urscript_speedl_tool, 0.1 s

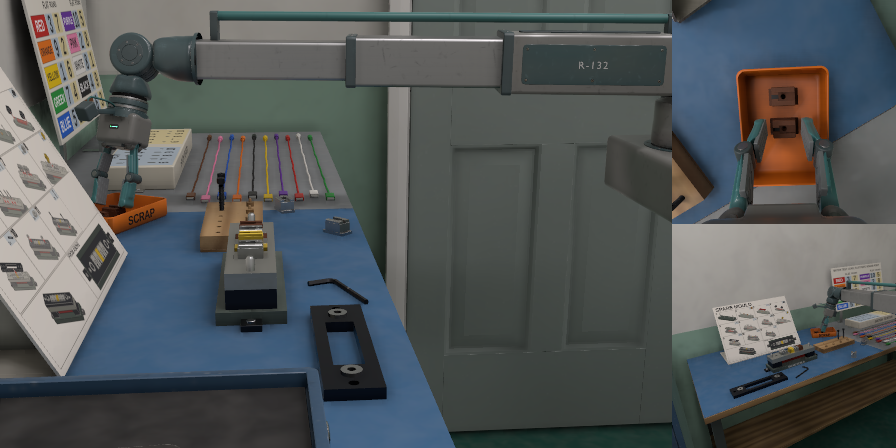R -357 325 1404, -15 94 -31, -90 0 43, 42. Base. Camera 1217, 0 25 97, 100 0 0

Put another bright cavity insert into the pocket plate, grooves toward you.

speedl(in_tool([0.026, -0.031, -0.153, 0.14, -0.06, -0.32]), a=5)
rq_move(144)
set_base([0.000, 0.000, 0.00])
